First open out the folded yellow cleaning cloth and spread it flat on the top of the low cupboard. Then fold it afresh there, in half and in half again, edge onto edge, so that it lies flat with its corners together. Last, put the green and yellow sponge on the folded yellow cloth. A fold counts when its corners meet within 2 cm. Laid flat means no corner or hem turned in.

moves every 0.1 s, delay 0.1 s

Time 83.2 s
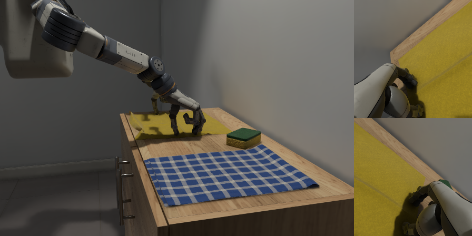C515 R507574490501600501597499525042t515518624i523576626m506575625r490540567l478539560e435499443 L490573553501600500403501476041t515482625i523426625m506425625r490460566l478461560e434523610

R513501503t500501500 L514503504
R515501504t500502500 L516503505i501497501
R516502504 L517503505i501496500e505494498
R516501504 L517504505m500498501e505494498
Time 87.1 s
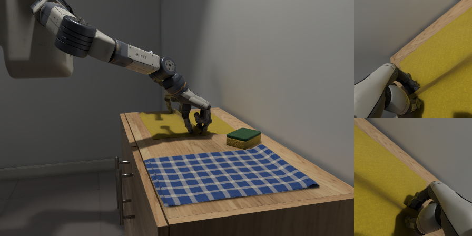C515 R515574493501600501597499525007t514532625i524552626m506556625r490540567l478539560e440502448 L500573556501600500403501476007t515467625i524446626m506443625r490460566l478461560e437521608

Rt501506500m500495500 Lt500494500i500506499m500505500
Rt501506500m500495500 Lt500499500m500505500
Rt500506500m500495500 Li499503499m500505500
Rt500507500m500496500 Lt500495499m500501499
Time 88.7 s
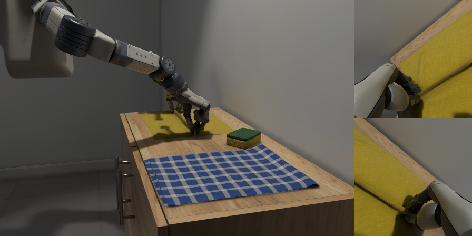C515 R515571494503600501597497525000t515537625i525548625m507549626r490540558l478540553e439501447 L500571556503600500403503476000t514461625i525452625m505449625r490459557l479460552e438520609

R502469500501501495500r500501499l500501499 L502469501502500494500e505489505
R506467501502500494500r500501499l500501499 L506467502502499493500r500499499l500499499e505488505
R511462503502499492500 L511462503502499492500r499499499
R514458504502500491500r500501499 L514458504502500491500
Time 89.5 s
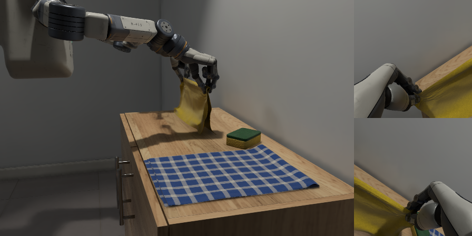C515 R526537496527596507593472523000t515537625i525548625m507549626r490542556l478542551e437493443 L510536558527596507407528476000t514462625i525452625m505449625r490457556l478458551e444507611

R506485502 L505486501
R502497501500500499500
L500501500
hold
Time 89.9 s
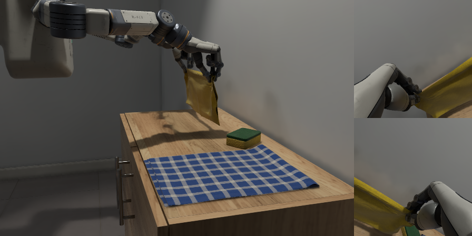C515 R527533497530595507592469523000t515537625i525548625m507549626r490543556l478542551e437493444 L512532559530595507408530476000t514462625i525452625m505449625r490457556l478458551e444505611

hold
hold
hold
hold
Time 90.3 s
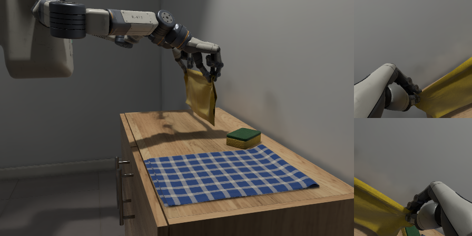C515 R527533497530595507592469523000t515537625i525548625m507549626r490543556l478542551e437493444 L512532559530595507408530476000t514462625i525452625m505449625r490457556l478458551e444505611

hold
hold
hold
hold
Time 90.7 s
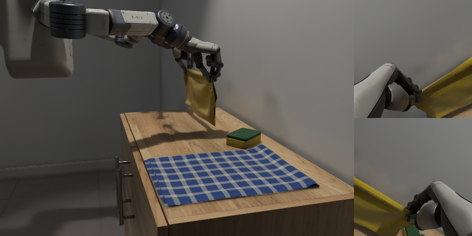C515 R527533497530595507592469523000t515537625i525548625m507549626r490543556l478542551e437493444 L512533559530595507408530476000t514462625i525452625m505449625r490457556l478458551e444505611

hold
hold
hold
hold
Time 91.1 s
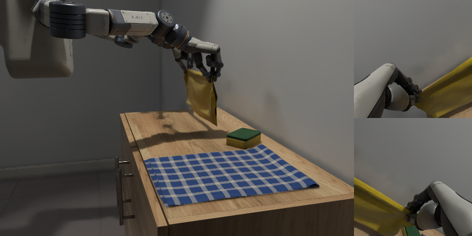C515 R527533497530595507592469523000t515537625i525548625m507549626r490543556l478542551e437493444 L512533559530595507408530476000t514462625i525452625m505449625r490457556l478458551e444505611

hold
hold
hold
hold
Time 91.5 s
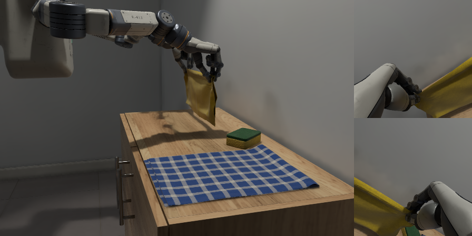C515 R527533497530595507592469523000t515537625i525548625m507549626r490543556l478542551e437493444 L512533559530595507408530476000t514462625i525452625m505449625r490457556l478458551e444505611

hold
hold
hold
hold
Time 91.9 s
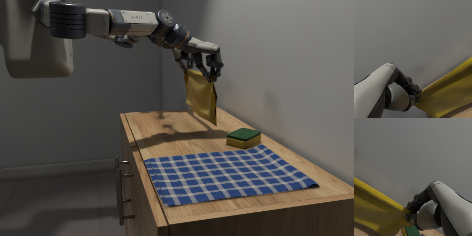C515 R527533497530595507592469523000t515537625i525548625m507549626r490543556l478542551e437493444 L512533559530595507408530476000t514462625i525452625m505449625r490457556l478458551e444505611

hold
hold
hold
hold
R494514498 L495513499
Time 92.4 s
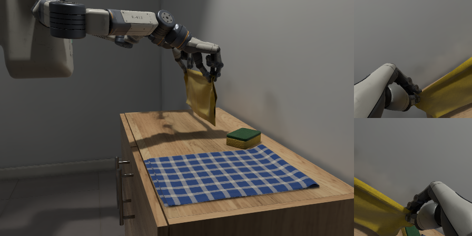C515 R527533497530595507592469523000t515537625i525548625m507549626r490543556l478542551e437493444 L512533559530595507408530476000t514462625i525452625m505449625r490457556l478458551e444505611

R488527496 L488526497
R478533494500500499500 L479532494501500498500
R470532492500500497500 L471532492501500497500
R466531491501500496500 L465531491501500497500e490520501
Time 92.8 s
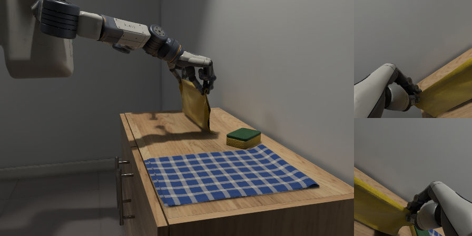C515 R518546494532594507592467523000t515537625i525548625m507549626r490543556l478542551e431491440 L503545556532594508408533477000t514462625i525452625m505449625r490457556l478458551e440513612

R464532491501500497500 L463531491501500497500e490519500
R464531490501500497500 L463531491501500497500e488521497
R464531490501500496500 L463531491501499497500e487522494
R466528491501500496500 L465529491501499497500e488520493
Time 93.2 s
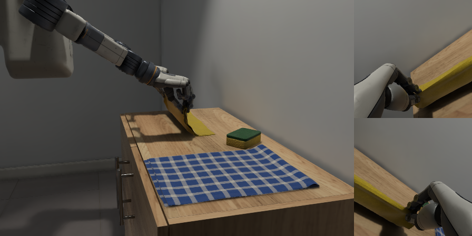C515 R502560490537593509590462522000t515537625i525548625m507548626r490543556l478542551e425486438 L487559552537593509410538477000t514462625i525452625m505449625r490457556l478458551e435522611

R469526492501499497500 L467527491501500497500e488518492
R472524493501499497500 L470525492501500498500e488517492
R474523494 L472523493501500498500e489516492
R483514497500500499500 L483514496
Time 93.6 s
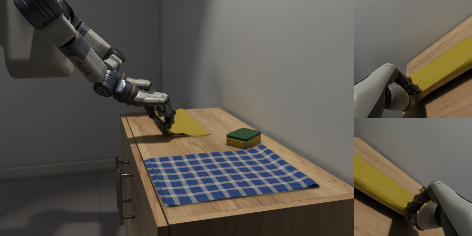C515 R491570487540591510588459522000t515537625i525548625m507548626r490543556l478542551e424486438 L475569549540591510412541478000t514462625i525452625m505449625r490457556l478458551e431528608

R495504499500500499500
hold
hold
R500500499i497493497m498493496 L500500500
R499499499t501510496i499500500m499500498r500499502l500500501 Lt502491496i499500499m501499498r500501502l500501501
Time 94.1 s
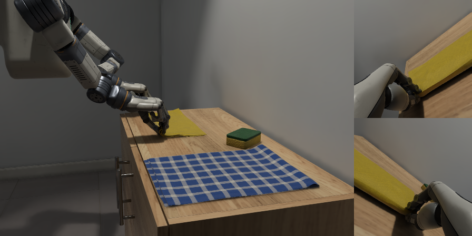C515 R488572487541591510588458522000t515537625i525548625m507548626r490543556l478542551e424487438 L472571548541591510412542478000t514462625i525452625m505449625r490457556l478458551e430531606

Rt500494499i501514502m500515500r500498506l500499503 L499499500t501507499i501486502m501486500r500501504l500501503
R499499500t500483500i500525501m500522500l501497506 Lt501519499i501476501m501477500r500503507l501503506
R499499500t500479500i500523500m499525500l501498507 L499499500t501522500i499473500m500478501r500502508l501502507
R499497500t500485500i499517499m499515500r500500502 L499497500t500516500i499481499l501501505e496504501
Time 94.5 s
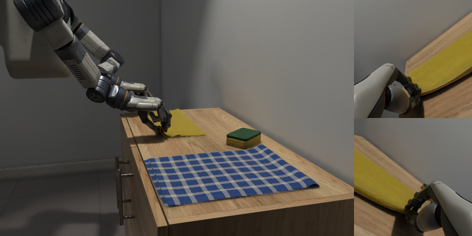C515 R488571487541591510588458522011t515533624i525559626m507560625r490541560l478540554e424487438 L472571548541591510412542478011t515466624i525443628m506438625r490459560l478460554e430531606

R499488500i499507499r500500502 L499489500t500506500i499491498r500500502e494505501
R500478501 L499481500m500499500r500500501l500500501e494504501
R504476501500499501500r500500502 L500477500r500500501e495504501
R509478503499498503500r500500502 L501478500500501501500e495504500
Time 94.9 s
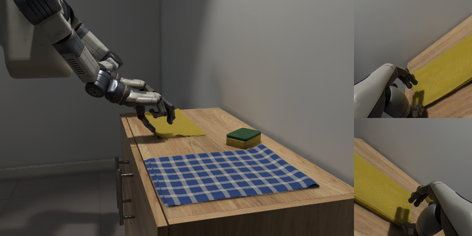C515 R487566487541591510588458522041t515519624i524575625m506575625r490541563l478539559e423482437 L471566548541591510412542478042t515482624i524425625m506425625r490460565l479461559e428532607

R515485505497496506500r500500502 L502485500500504502500e496503505
R520491508496493509500 L503492500500507504500e498499510
R521494508496492510500r500500501 L503496500500509505500
R518496508497494508500 L502498500500508504500
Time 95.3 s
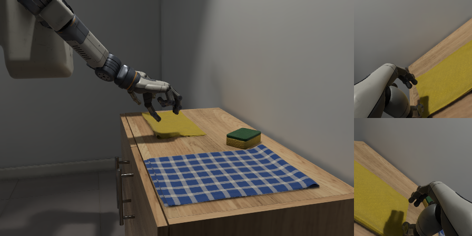C515 R493560489532594509589466530042t515518624i524575625m506575625r490540565l478539559e422478437 L472559548538592508410539483042t515482624i524425625m506425625r490460566l478461559e426533609

R515498507498495506500 L501499500499507503500
R515498506497495506500 L502499500500506504500
R516498506497495506500 L502498499500506504500
R516498506497495507500 L502498499500507504500
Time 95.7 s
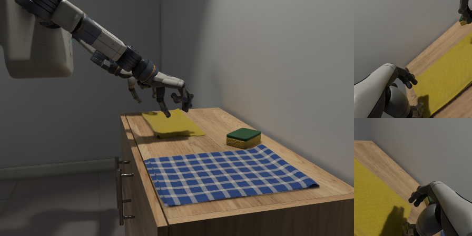C515 R501558492520598507589479539042t515518624i524575625m506575625r490540566l478539559e426485438 L473559548532595504406532494042t515482624i524425625m506425625r490460566l478461559e427530614

R516497506497495508500 L502499500500508504500
R517497507497494508500e512534509 L502499500500508504500
R512499507498494506500e511527509 L503499500500509505500
R504500504e504512504 L503498499500512507500
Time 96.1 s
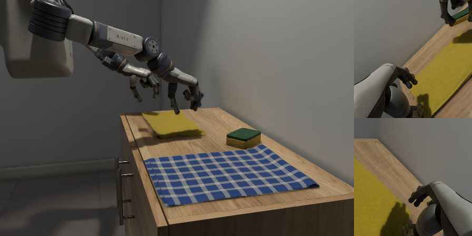C515 R508557494510599504588489546042t515518624i524575625m506575625r490540566l478539559e429495440 L473558548527596501404527504042t515482624i524425625m506425625r490460566l478461559e427529617

L504497499500514508500
L504498499499514508500
L503498499499511506500e504488510
hold
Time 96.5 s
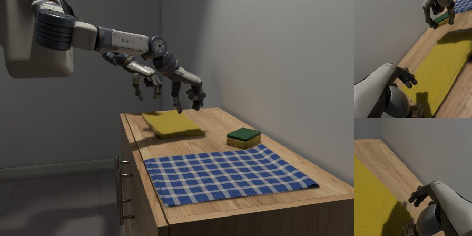C515 R509557495508600504587491548042t515518624i524575625m506575625r490540566l478539559e430498441 L475557547514599496404515525042t515482624i524425625m506425625r490460566l478461559e429522623

L500500500
hold
hold
R500501504500493501500 L501501495501506500500
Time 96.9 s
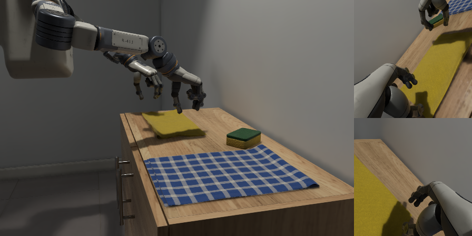C515 R508557495508600504587491548042t515518624i524575625m506575625r490540566l478539559e430498441 L475557547513599496405514527042t515482624i524425625m506425625r490460566l478461559e429522623

R500501509500485501500 L502501490501512501500
R501501512499482500500 L503501488501514501500
R500501512499482500500 L503501488501514501500
R500501511499483500500 L503501489501514501500
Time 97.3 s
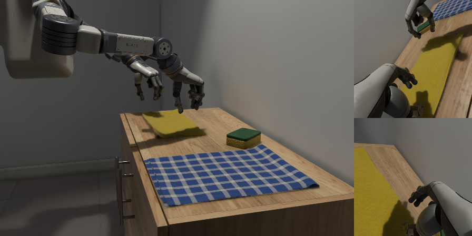C515 R509557499506600505575492566042t515518624i524575625m506575625r490540566l478539559e432501443 L475558543511599495410512543042t515482624i524425625m506425625r490460566l478461559e431520623

R500502511499483500500 L502501489500514501500
R500502511499483501500 L502501488500514501500
R500501511499482501500 L503501488501514502500
R500501511500482500500 L503501489501514502500e509488496
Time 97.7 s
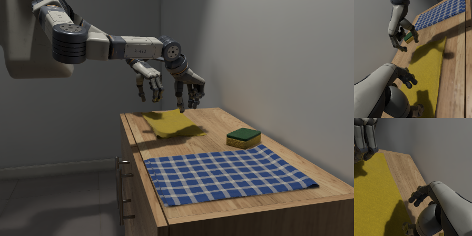C515 R508558504504600505553494585042t515518624i524575625m506575625r490540566l478539559e438508448 L477558537508600495423509563042t515482624i524425625m506425625r490460566l478461559e434516622

R500501511500483500500 L502501489501514501500e509489496
R500501511499483500500 L502501489501514501500e508491494
R500501511499483501500 L502501488500514501500e508492493
R500501511499483501500 L502502488500513501500
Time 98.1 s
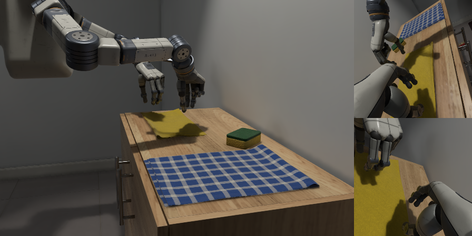C515 R508558509503600505532494595042t515518624i524575625m506575625r490540566l478539559e442511452 L477558533505600495436507576042t515482624i524425625m506425625r490460566l478461559e437513620

R500502512499483500500 L502502488501514501500
R500501511500483500500 L502502489501514501500
R499502511500483501500 L502502489501514501500
R499503511499483501500 L503505487501514501500
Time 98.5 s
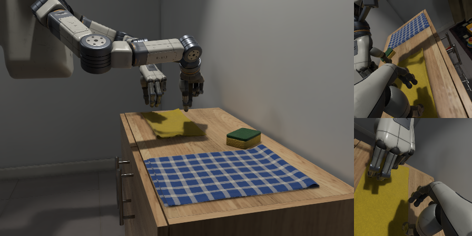C515 R508559514501600505506495600042t515518624i524575625m506575625r490540566l478539559e449513460 L478560528503600496453505588042t515482624i524425625m506425625r490460566l478461559e441510616

R499505512499483500500 L504508484501514501500
R497515520498484500500 L505516479501513501500
R495524528497485500500 L505520476502512501500
R496518520498491499500 L503514484501507501500
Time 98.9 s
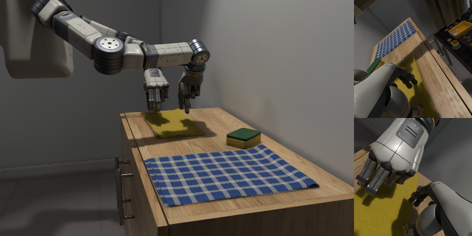C515 R507564521499600502480498598042t515518624i524575625m506575625r490540566l478539559e455515469 L480565520500600498471502596042t515482624i524425625m506425625r490460566l478461559e444510606

R499506507 L501505494500503500500
hold
hold
hold
hold
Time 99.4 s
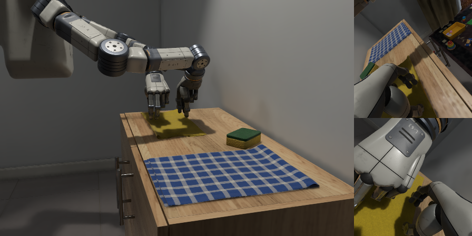C515 R506567525500600501475499597042t515518624i524575625m506575625r490540566l478539559e457517473 L481567517500600499476501597042t515482624i524425625m506425625r490460566l478461559e444511600

R500506499 L502505499
R501512498 L504511498
R501513498 L503512498
R501511499 L502511498
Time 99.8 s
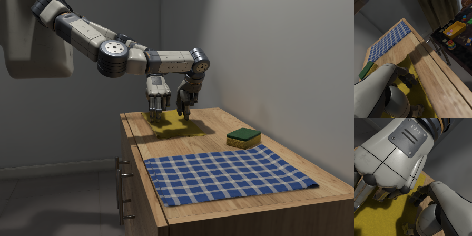C515 R507571524500600501476499597042t515518624i524575625m506575625r490540566l478539559e456518474 L482571517500600499476501597042t515482624i524425625m506425625r490460566l478461559e444513598

R500509500 L501509498
R500508500 L500507499
L500504500
R500502500
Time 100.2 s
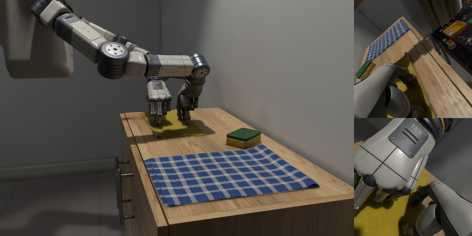C515 R507574524500600501476499597042t515518624i524575625m506575625r490540566l478539559e456519475 L482573516500600498476502597042t515482624i524425625m506425625r490460566l478461559e443514597

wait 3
R500502500m501500500 Lt500499500
hold
hold
Rt500505500i500495500m500496500 Lt500495500i500504500m500505500
hold
Rm500495500 Lm500505500
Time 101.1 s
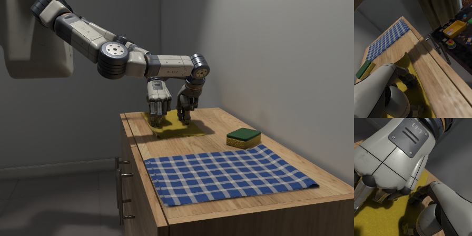C515 R507574524500600501476499597039t515519624i524573625m507573625r490540566l478539559e456519475 L482573516500600499476501597039t515481624i524427625m506427625r490460566l478461559e443514597

Rt500504500i500495500m500496500 Lt500495500i500504500m500505500
Rt500504500i500495500m500496500 Li500504500m500505500
Rt500504500m500496500 Lt500495500m500505500
Rt500504500i500495500m500496500 Lt500495500i500504500m500505500
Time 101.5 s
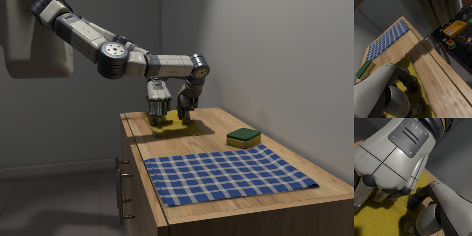C515 R507574524500600501476499597029t515523624i524567625m507567625r490540566l478539559e456519475 L482573516500600499476501597029t515477625i524432625m506433625r490460566l478461559e443514597

Rt500505500i500495500m500496500 Lt500495500i500504500m500505500
Rt500505500i500495500m500496500 Lt500495500m500505500
Rt500505500i500495500m500496500 Lt500495500i500504501m500505500
Rt500505500i500495500m500496500 Lt500494500i500504501m500505500
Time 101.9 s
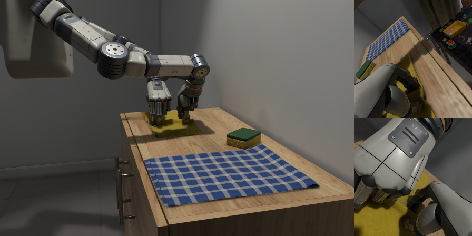C515 R507574524500600501476499597019t515528625i524562625m507562625r490540566l478539559e456519475 L482573516500600499476501597020t515472625i524436625m506439625r490460566l478461559e443514597

Rt500505500i500495500m500496501 Lt500494500i500504500m500505500
Rt500505500i499494500m500496501 Lt501494500i500506500m500505500
Rt499506500i499494500m500495500 Lt501494500i500506500m500505500
Rt499506500i500494500m500494500 Lt501494500i500506500m500506500
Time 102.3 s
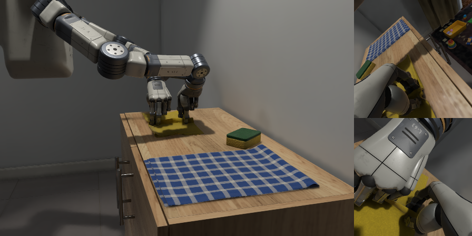C515 R507574524500600501476499597010t516532625i524557626m507558626r490540566l478539559e456519475 L482573516501600498476502597010t514467625i524441626m506443626r490460566l478461559e443514597

Rt499506500i500493500m500494500 Lt500493500i500507500m500506500
Rt500506500i500493499m500495500 Lt500492499i500507499m500506499
Rt500507499i500494498m500494499 Lt500496499i499507499m500501499
Rt500503499m500494499 Lt501492498m500504499
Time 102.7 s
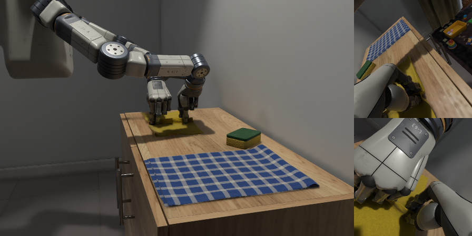C515 R507574524500600501476499597001t515536626i525551626m507552626r490540566l478539559e456519475 L483573516501600498476502597000t514464626i524449626m506448626r490460566l478461559e443514597

Rt500510497i498495498m499496498 Lt502486496i498505498m499506497r500500498l501499499
Rt500516495i497493498m499494497r500500497l500500498 Lt502481494i498507497m499509496r500500497l501499497
Rt501520493i496491496m498493495l501500497 Lt502480493i498508497
Lr500500497
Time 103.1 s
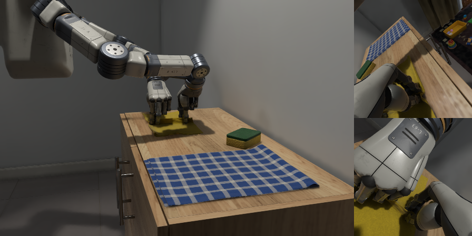C515 R507574524500600501476499597000t516536625i524550626m507551626r490540564l478539557e456519475 L482573516501600498476502597000t514462625i525449626m506448626r490460563l479460557e443514597

Rr500500497l501501498 Li497508497r500500497l501500498
Rl501501498 Ll501500498
Rr500500497l500500498 Lr500500497l500500498
Rr500500497l500500498 Ll500500498
R500497500l500500498 L500497501r500499497l500500498
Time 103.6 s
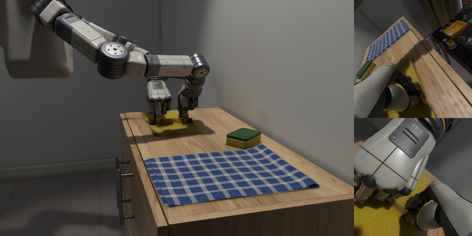C515 R507574524500600501476499597000t516537625i524551626m505551625r490540560l479540554e456519475 L482573516501600498476502597000t514462625i524450626m506448626r490460560l479460554e443514597

R500486500r500501497l500501498 L500486501l500499498
R501474499500500500500l500501498 L500475500r500499498l500499498e506485506
R501468498m500493497 L500469499r500499498
R501465497499500500500r500501499l500501499e505484492 L501465497498500500500l500499499
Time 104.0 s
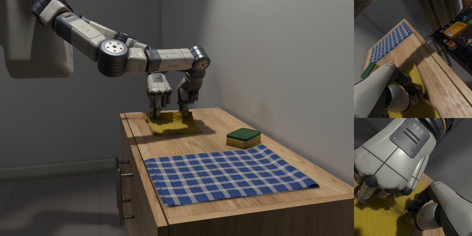C515 R507566524500600501476499597000t516537625i524550625m505551625r490541557l478541552e456517473 L482566516500600499476501597000t514461625i524450626m506448626r490459557l478459552e444511598

R502461494498500500500l500501499 L502460494497500499500r500499499
R502457492498500500500r500501499 L502457493497500499500r499499499
R501456492498500500500r500501499 L502457493497500499500e508472501
R501457492497500500500 L502457493496500499500r499499499e507471502
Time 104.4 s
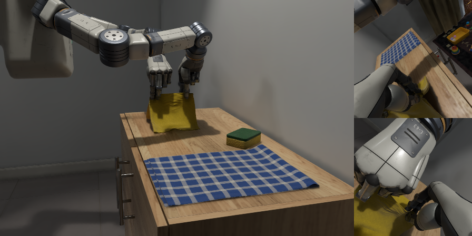C515 R508546521501600498476502597000t516537625i524550625m506551625r490542556l478542551e459508469 L483545513502600494476507597000t514461625i524450626m506448626r490458556l478459551e448500600

R502457493497500500500 L502457493496500499500e505471502
R502467495 L501467494497500500500e504475499
R501486497 L500485497e502485499
R500498499500500500500 Le500496501
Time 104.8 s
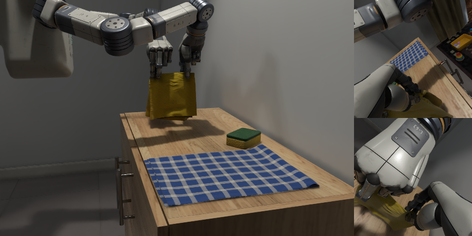C515 R508533518501600495476505597000t516537625i524550625m506551625r490542556l478542551e461502469 L484532511502599490476511596000t514461625i524450626m506448626r489457556l478459551e450490600

hold
hold
hold
hold
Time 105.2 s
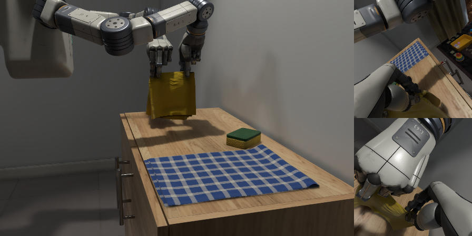C515 R508533518501600495476505597000t516537625i524550625m506551625r490542556l478542551e461502469 L484532511502599490476511596000t514461625i524450626m506448626r489457556l478459551e450490600

hold
hold
hold
hold
